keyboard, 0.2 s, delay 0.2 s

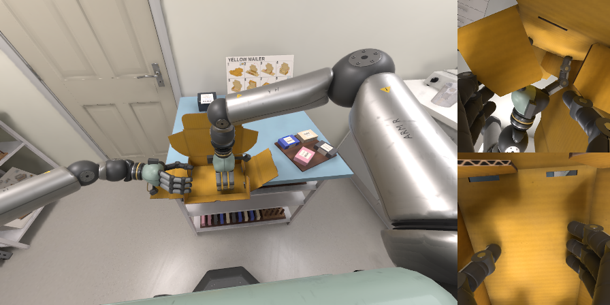R -17 531 359, 0 100 -1, 10 -1 -99, 79, tips 0 -49 145, 23 48 147, 0 47 147, -23 47 147. L -148 468 328, 97 23 8, -15 30 94, 83, tips 0 45 147, 23 -58 147, 0 -55 148, -23 -55 148. Base. Head -6 47. Camera 551, 0 73 68, 100 0 0

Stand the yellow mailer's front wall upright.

R> z2 L> f1 w3 k1 x5 thumb 0 -2 0 index 0 3 0 middle 0 2 -1 ring 0 2 -1
